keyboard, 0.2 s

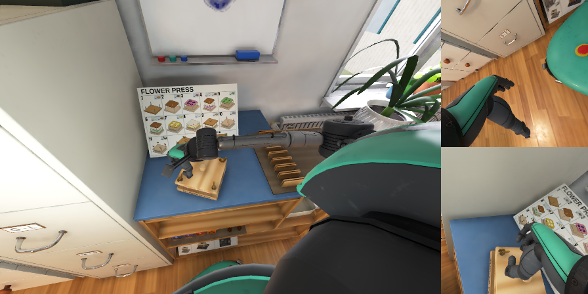R -123 454 325, -6 100 0, -75 -5 66, 20, tips 17 22 107, 17 72 107, 6 43 75, -10 40 66, -22 39 60. L -328 911 -265, 2 92 -39, 52 -34 -78, 96, tips 15 12 123, 21 -106 124, 4 -106 125, -13 -107 122, -28 -104 102. Base. Head -33 43. Camera 1368, 2 72 70, 100 -3 0

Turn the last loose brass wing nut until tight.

R> d29 r30 w5 z11 thumb 0 -2 1 index -1 2 1
